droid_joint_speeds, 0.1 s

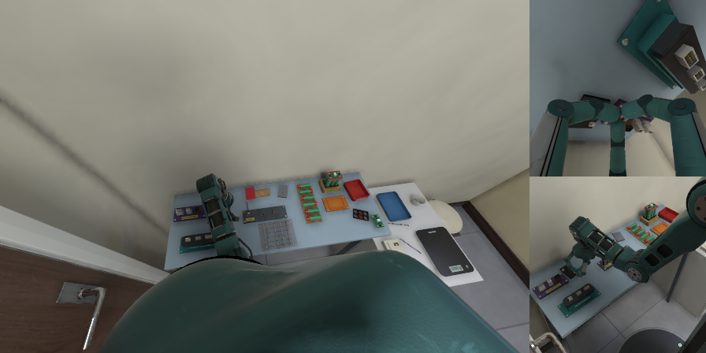R joints 12 18 86 -15 -102 -86, 496 -54 52, 19 40 -90, 27 86 43, 7, tips 0 -7 135, 12 7 136, -12 7 137. Torso joints 720. Base. Head -35 55. Camera 89 -41 824, 47 -33 -82, -57 -82 0

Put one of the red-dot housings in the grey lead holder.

[0.27, -0.19, 0.25, 0.54, -0.15, 0.39, 1.00, 0.000, 0.000, 0.000, 0.000, 0.000, 0.000, 0.000, 0.000, 0.000, 0.000, 0.000, 0.000, 0.00, 0.00, 0.00]
